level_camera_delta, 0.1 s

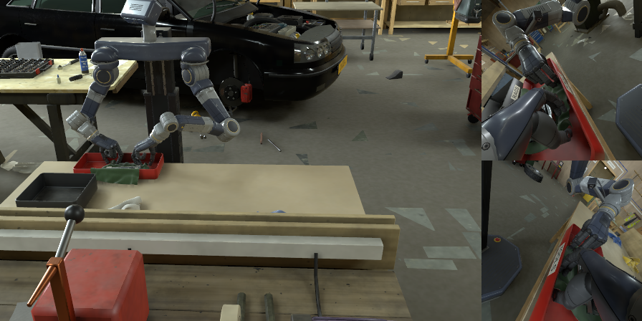R -587 902 1928, 7 100 -1, 100 -7 -5, 33, tips 15 23 124, 24 71 125, 6 71 126, -10 41 66, -21 39 59. L -438 902 1906, -7 100 0, 100 7 -5, 33, tips 15 -23 124, 24 -71 125, 6 -71 125, -10 -40 66, -22 -39 59. Base. Camera 1744, 0 43 90, 100 1 0

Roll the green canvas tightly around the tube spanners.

R500501500500500500501t500500500i500500500m500500499r500500499l501500499 L500501500500500500501t500500500i500500500m500500500r500500499l500500500 B500500500
